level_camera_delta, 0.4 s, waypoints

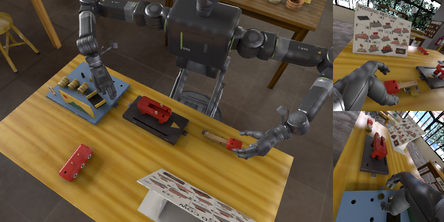R -251 846 668, 1 100 0, 48 0 -88, 44, tips 15 17 124, 24 76 126, 6 76 125, -10 40 66, -22 39 59. L 309 850 410, -71 62 33, 42 0 91, 71, tips 15 -3 125, 24 -90 126, 7 -90 125, -10 -40 66, -21 -39 60. Base. Camera 900, 1 83 55, 100 -1 0

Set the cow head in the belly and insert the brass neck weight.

R500518500500507500501t500500500i500500500m500499500r499500500l500501499 L500500500500500500501t500500500i500500500m500500500r500500500l501500500 B500500500
